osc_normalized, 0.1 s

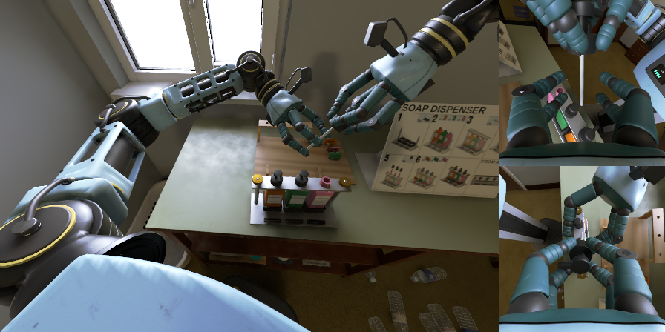R 455 -6 334, -22 46 -86, 94 35 -6, 12, tips 19 -15 131, 19 13 131, -19 9 130, -19 -12 130. L 441 29 278, -31 -87 -40, -93 19 31, 47, tips 18 32 131, 19 -31 131, -19 -31 131, -19 31 131. Base. Camera 123 34 534, 57 28 -77, 44 -90 0

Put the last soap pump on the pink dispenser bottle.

[0.000, 0.000, 0.000, 0.000, 0.000, 0.000, 1.00, 0.000, 0.000, 0.000, 0.000, 0.000, 0.000, 0.000, 0.000, 0.000, 0.000, 0.000, 0.000, 0.000, 0.000, 0.000, 0.000, 0.000, 0.000, 0.10, 0.000, 0.000, 0.000, 0.000, 0.000, 0.000, 0.000, 0.000, 0.000, 0.000, 0.000, 0.000, 0.000, 0.000, 0.000]
